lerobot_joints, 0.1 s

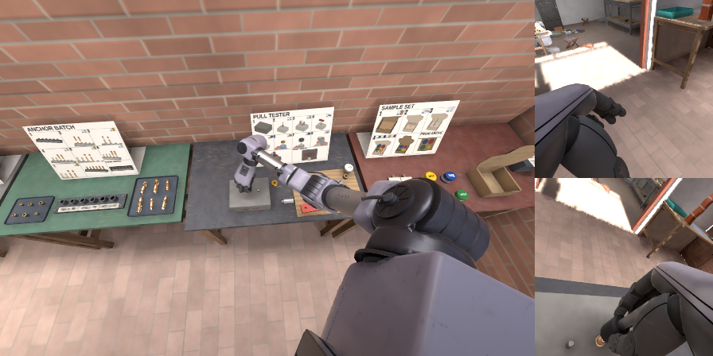R joints 19 20 69 56 -94 -96, 459 -330 918, 0 1 -100, -1 100 1, 17, tips 15 31 124, 22 64 126, 5 62 125, -12 57 122, -30 58 110. L joints -39 9 134 144 87 -52, 231 327 981, 50 12 -86, 35 -93 7, 96, tips 15 12 123, 26 -105 124, 5 -106 125, -16 -106 122, -40 -102 103. Torso joints 655. Base. Head -59 63. Camera 192 -54 1748, 23 -39 -89, -86 -51 0
{"right_j1.pos": 19.3, "right_j2.pos": 19.7, "right_j3.pos": 69.1, "right_j4.pos": 55.6, "right_j5.pos": -93.9, "right_j6.pos": -96.1, "right_grip.pos": 18, "right_thumb_x.pos": 14.9, "right_thumb_y.pos": 30.8, "right_thumb_z.pos": 123.7, "right_index_x.pos": 22.0, "right_index_y.pos": 64.5, "right_index_z.pos": 125.7, "right_middle_x.pos": 5.0, "right_middle_y.pos": 61.9, "right_middle_z.pos": 125.3, "right_ring_x.pos": -11.7, "right_ring_y.pos": 57.2, "right_ring_z.pos": 121.8, "right_little_x.pos": -30.3, "right_little_y.pos": 57.6, "right_little_z.pos": 109.5, "left_j1.pos": -38.8, "left_j2.pos": 9.1, "left_j3.pos": 134.0, "left_j4.pos": 144.5, "left_j5.pos": 86.7, "left_j6.pos": -52.4, "left_grip.pos": 100, "left_thumb_x.pos": 15.0, "left_thumb_y.pos": 12.0, "left_thumb_z.pos": 123.1, "left_index_x.pos": 25.9, "left_index_y.pos": -105.4, "left_index_z.pos": 124.4, "left_middle_x.pos": 5.0, "left_middle_y.pos": -106.2, "left_middle_z.pos": 125.3, "left_ring_x.pos": -16.1, "left_ring_y.pos": -106.4, "left_ring_z.pos": 121.7, "left_little_x.pos": -39.7, "left_little_y.pos": -102.0, "left_little_z.pos": 103.2, "t1.pos": 655.2, "forward.pos": 0.0, "left.pos": 0.0, "turn_left.pos": 0.0, "pan.pos": -59.1, "tilt.pos": 63.2}

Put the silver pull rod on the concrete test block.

{"right_j1.pos": 19.9, "right_j2.pos": 19.1, "right_j3.pos": 68.2, "right_j4.pos": 54.3, "right_j5.pos": -93.8, "right_j6.pos": -96.3, "right_grip.pos": 3, "right_thumb_x.pos": 18.8, "right_thumb_y.pos": 56.9, "right_thumb_z.pos": 113.6, "right_index_x.pos": 20.0, "right_index_y.pos": 45.5, "right_index_z.pos": 118.8, "right_middle_x.pos": 5.0, "right_middle_y.pos": 54.8, "right_middle_z.pos": 122.2, "right_ring_x.pos": -12.2, "right_ring_y.pos": 57.9, "right_ring_z.pos": 121.8, "right_little_x.pos": -30.7, "right_little_y.pos": 58.3, "right_little_z.pos": 109.5, "left_j1.pos": -38.8, "left_j2.pos": 9.1, "left_j3.pos": 134.0, "left_j4.pos": 144.5, "left_j5.pos": 86.8, "left_j6.pos": -52.4, "left_grip.pos": 100, "left_thumb_x.pos": 15.0, "left_thumb_y.pos": 11.9, "left_thumb_z.pos": 123.1, "left_index_x.pos": 25.9, "left_index_y.pos": -105.4, "left_index_z.pos": 124.4, "left_middle_x.pos": 5.0, "left_middle_y.pos": -106.2, "left_middle_z.pos": 125.3, "left_ring_x.pos": -16.1, "left_ring_y.pos": -106.4, "left_ring_z.pos": 121.6, "left_little_x.pos": -39.7, "left_little_y.pos": -102.0, "left_little_z.pos": 103.2, "t1.pos": 655.3, "forward.pos": -0.1, "left.pos": 0.0, "turn_left.pos": 0.0, "pan.pos": -59.0, "tilt.pos": 63.2}
